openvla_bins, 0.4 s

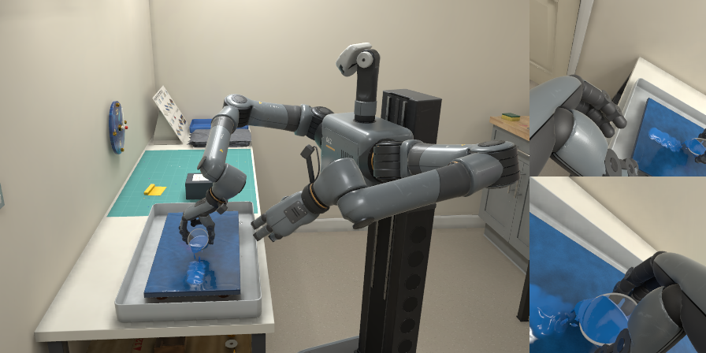R -198 183 1423, 1 89 45, -98 -7 16, 47, tips 16 8 124, 26 73 125, 6 71 125, -13 42 57. L 10 99 1080, -28 26 92, 76 -52 38, 36, tips 17 -20 123, 26 -73 125, 6 -73 125, -13 -41 66. Base. Camera 764, 0 -94 -34

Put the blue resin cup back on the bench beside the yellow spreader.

126 117 155 138 129 126 87 128 128 128 128 128 128 128 128 128 128 128 128 128 128 128 128 128 128 95 128 128 128 128 128 128 128 128 128 128 128 128 128 128 128
